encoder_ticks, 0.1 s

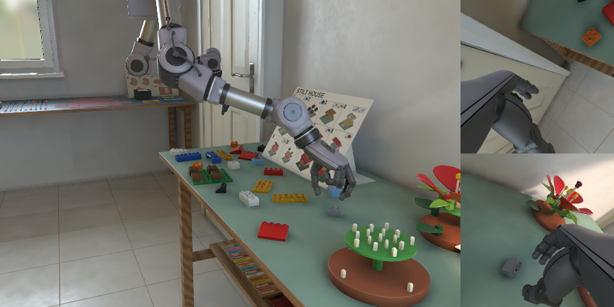R joints -3 34 70 21 -36 25, 425 -584 71, 0 0 -100, 89 -46 0, 44, tips 15 17 124, 23 77 125, 5 76 126, -11 40 66, -27 37 59. L joints -29 11 126 -4 -89 -1, 218 358 152, -47 26 -85, -88 -3 48, 96, tips 15 12 123, 26 -105 124, 5 -106 125, -16 -106 122, -39 -101 104. Torso joints 576. Base. Camera 52 -1494 428, 13 96 -26, 99 -13 0
2017,2437,2849,2285,1636,2337,44,15,17,124,23,77,125,5,76,126,-11,40,66,-27,37,59,1721,2176,3483,2004,1034,2037,96,15,12,123,26,-105,124,5,-106,125,-16,-106,122,-39,-101,104,576,0,0,2048

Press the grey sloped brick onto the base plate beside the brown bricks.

2054,2402,2814,2229,1620,2329,44,15,17,124,23,77,125,5,76,126,-11,40,66,-27,37,59,1722,2178,3483,2006,1033,2038,96,15,12,123,26,-105,124,5,-106,125,-16,-106,122,-40,-102,103,576,0,0,2048
